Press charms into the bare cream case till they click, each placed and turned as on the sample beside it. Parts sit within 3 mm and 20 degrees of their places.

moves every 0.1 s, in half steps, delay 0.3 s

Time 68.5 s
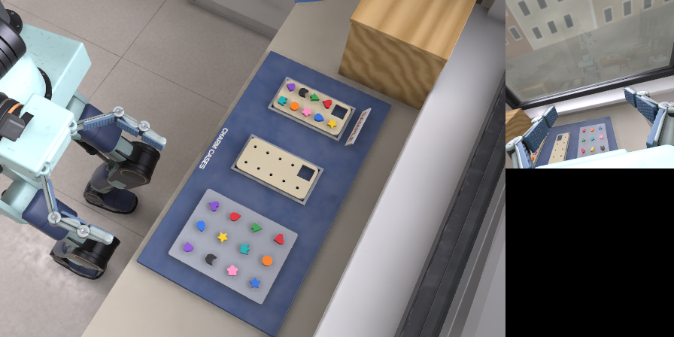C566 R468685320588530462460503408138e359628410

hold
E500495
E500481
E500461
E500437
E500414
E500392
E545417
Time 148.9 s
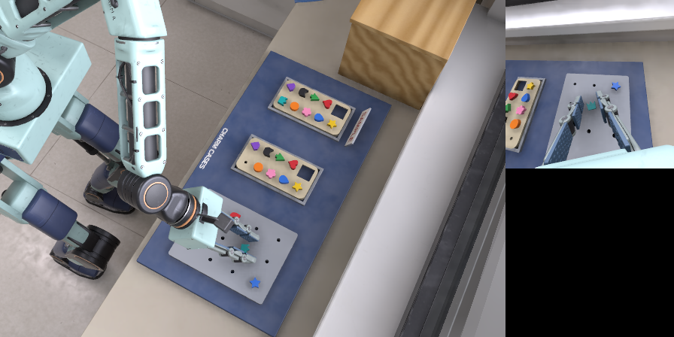C566 R504770326558581491485500401032e459656399

hold
hold
hold
hold
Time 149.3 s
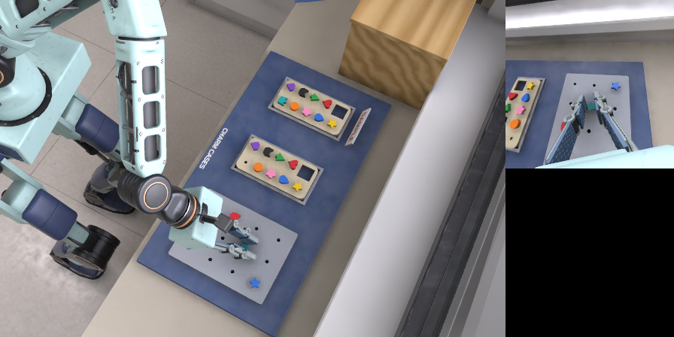C566 R504770326558581491485500401019e459656399

R500488500
R501476504
R501468520500502500500e480476528
R501464539500506500500e470468545
R501468562500510500500e457462560
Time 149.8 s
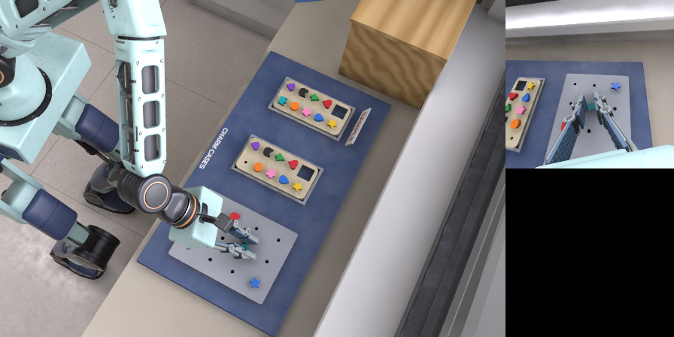C566 R504769326558581491485500401019e458655399

R500478576500514500500
R500488582500516500500
R500492582502516500500
R501496586502516500500e447478561
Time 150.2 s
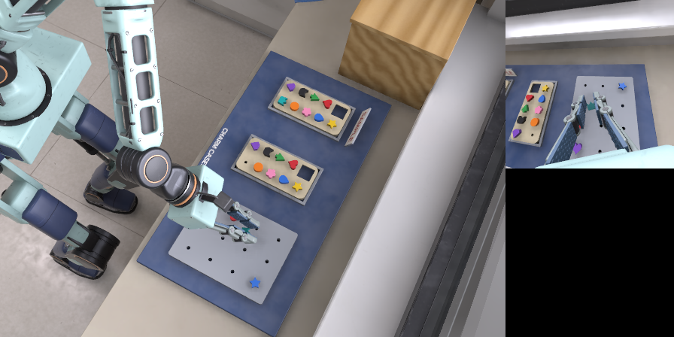C566 R505762334558581489481500402019e451648408

R503500586500516502500e449484560
R502506584500516502500
R499510581502516500500
R500518568502516500500
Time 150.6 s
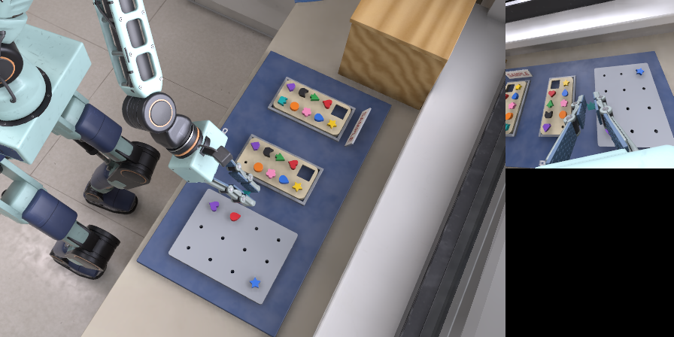C566 R505760352556581482469501405019e439641422

R500524549500514500500
R500522527500510500500
R500516510500506500500
hold
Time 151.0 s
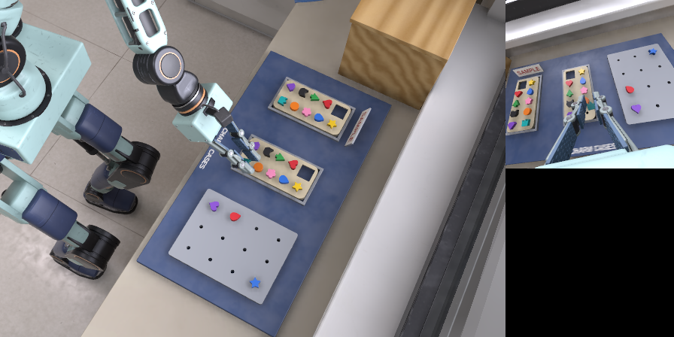C566 R505762369553581475457500410019e430640433

hold
R500500500
hold
hold
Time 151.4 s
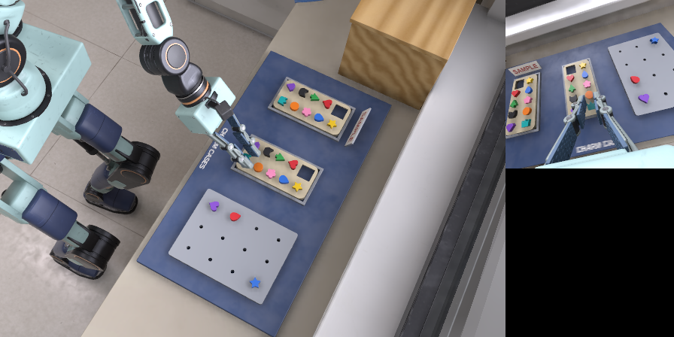C566 R505765373552581472452500412019e431644439

R500504500
R500508500
R500510500
R498510500
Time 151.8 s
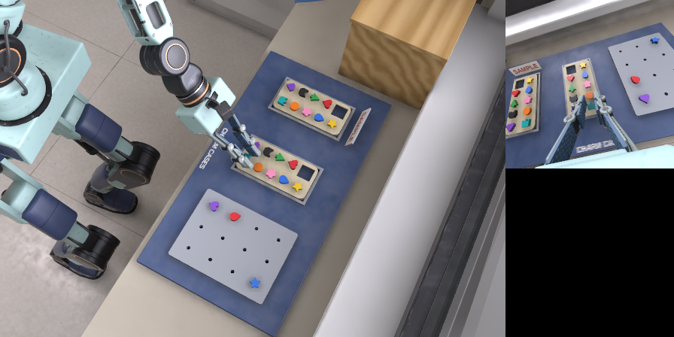C566 R505765373552581472452500412019e431644439

R500508500
R500508500
R500508500
R500506500
